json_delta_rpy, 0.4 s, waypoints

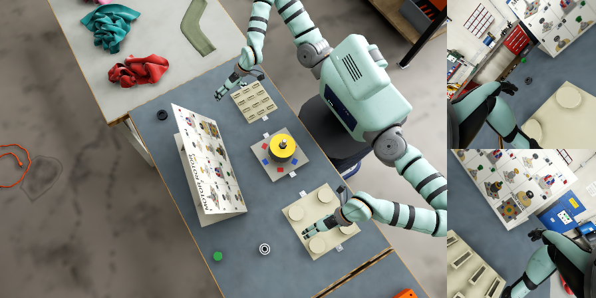R 422 -320 81, 0 0 -100, 100 -1 0, 81, tips 13 -30 90, 18 110 90, 3 110 91. L 443 320 124, 0 0 -100, -100 0 0, 81, tips 13 23 96, 18 -101 97, 3 -102 98. Base. Camera 758 284 1279, -14 -31 -94, -87 50 -4

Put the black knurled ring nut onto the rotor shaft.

{"right": {"position": {"x": 35.3, "y": -11.3, "z": 6.0}, "thumb": {"thumb_x": 0.0, "thumb_y": 11.6, "thumb_z": 8.8}, "index": {"index_x": 0.0, "index_y": -15.3, "index_z": 11.5}, "middle": {"middle_x": 0.0, "middle_y": -14.7, "middle_z": 11.0}}, "left": {"position": {"x": -0.3, "y": 0.5, "z": 0.0}, "thumb": {"thumb_x": -0.2, "thumb_y": -0.1, "thumb_z": 0.1}, "index": {"index_x": -0.1, "index_y": 0.3, "index_z": 0.1}, "middle": {"middle_x": 0.1, "middle_y": 0.8, "middle_z": 0.3}}, "base": {"forward": -0.1, "left": 0.0, "turn_left": 0.0}}
